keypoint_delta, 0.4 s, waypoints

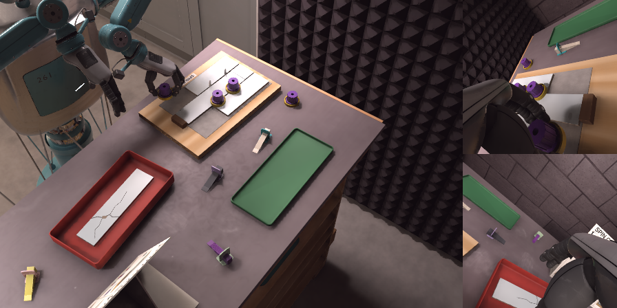R -332 880 871, 0 100 0, 69 0 -72, 96, tips 15 -12 123, 21 106 124, 4 106 125. L -220 1039 1046, 1 100 0, -99 1 -12, 39, tips 15 -14 124, 24 -67 125, 6 -68 125. Base. Camera 1130, -3 79 62, 100 3 0

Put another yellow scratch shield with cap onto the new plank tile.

R500500500 L595502558531500477467500534t501485498i499508498m500505498 B500500500
